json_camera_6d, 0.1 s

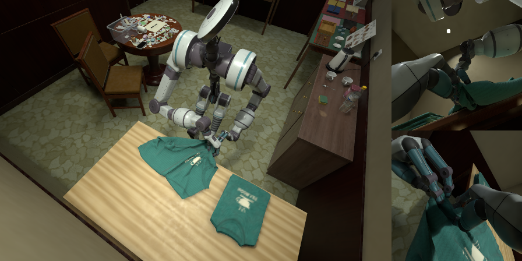R 115 163 1342, -20 75 63, 85 46 -28, 3, tips 23 45 152, 40 65 153, 6 73 154. L 162 91 1374, -70 57 -43, -4 57 82, 0, tips 13 -48 153, 31 -60 153, 4 -66 155. Base. Camera 2012, 5 -56 -83
{"right": {"position": [0.115, 0.163, 1.342], "rotation": [0.493, -0.474, 0.730, 0.846, 0.456, -0.276], "gripper": 0.003, "thumb": [0.023, 0.045, 0.152], "index": [0.040, 0.065, 0.153], "middle": [0.006, 0.073, 0.154]}, "left": {"position": [0.162, 0.091, 1.374], "rotation": [-0.710, -0.596, 0.375, -0.041, 0.567, 0.823], "gripper": 0.000, "thumb": [0.013, -0.048, 0.153], "index": [0.031, -0.060, 0.153], "middle": [0.004, -0.066, 0.155]}, "base": [0.000, 0.000, 0.000]}

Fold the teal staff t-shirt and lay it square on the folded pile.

{"right": {"position": [0.119, 0.157, 1.345], "rotation": [0.493, -0.472, 0.731, 0.846, 0.456, -0.276], "gripper": 0.000, "thumb": [0.026, 0.082, 0.136], "index": [0.029, 0.048, 0.145], "middle": [0.006, 0.060, 0.148]}, "left": {"position": [0.173, 0.078, 1.381], "rotation": [-0.714, -0.593, 0.373, -0.043, 0.568, 0.822], "gripper": 0.000, "thumb": [0.026, -0.090, 0.133], "index": [0.028, -0.039, 0.142], "middle": [0.007, -0.052, 0.147]}, "base": [0.000, 0.000, 0.000]}
